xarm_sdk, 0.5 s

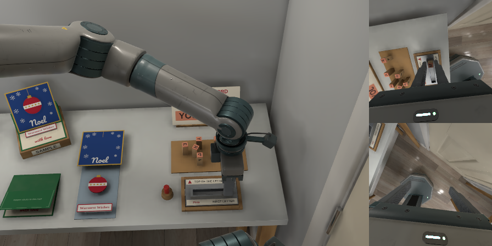R 404 -179 228, 0 0 -100, 0 -100 0, 128. L 620 148 52, 0 0 -100, -44 -90 0, 26. Base. Camera 272 -355 1007, 28 59 -76, 89 -46 -3
right.set_servo_cartesian([403.9, -178.8, 228.0, -180.0, 0.1, 0.0])
right.set_gripper_position(850)
left.set_servo_cartesian([619.8, 147.9, 51.7, 180.0, 0.2, -26.4])
left.set_gripper_position(172)
base.move(0.0, 0.0, 0.0)

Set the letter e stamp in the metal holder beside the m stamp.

right.set_servo_cartesian([404.0, -178.7, 227.9, -180.0, 0.1, 0.0])
left.set_servo_cartesian([612.8, 190.7, 82.7, 180.0, 0.0, -24.6])
base.move(0.2, 0.0, 0.0)
